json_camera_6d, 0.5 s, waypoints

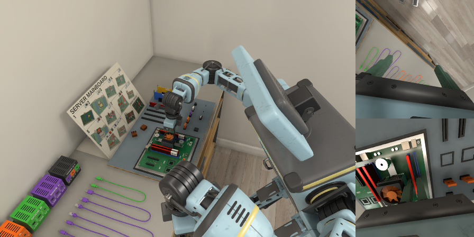R -26 72 1211, -1 73 69, 33 -65 69, 11. L 7 282 642, 0 72 69, 18 68 -71, 110. Base. Camera 947, 0 -72 -69
{"right": {"position": [-0.026, 0.072, 1.211], "rotation": [-0.945, -0.234, 0.227, 0.326, -0.647, 0.689], "gripper": 0.011}, "left": {"position": [0.007, 0.282, 0.642], "rotation": [0.983, -0.125, 0.136, 0.184, 0.680, -0.710], "gripper": 0.110}, "base": [0.000, 0.000, 0.000]}

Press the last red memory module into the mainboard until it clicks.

{"right": {"position": [-0.026, 0.058, 1.197], "rotation": [-0.946, -0.232, 0.228, 0.325, -0.653, 0.684], "gripper": 0.011}, "left": {"position": [0.007, 0.282, 0.643], "rotation": [0.983, -0.125, 0.136, 0.184, 0.680, -0.710], "gripper": 0.110}, "base": [0.000, 0.000, 0.000]}
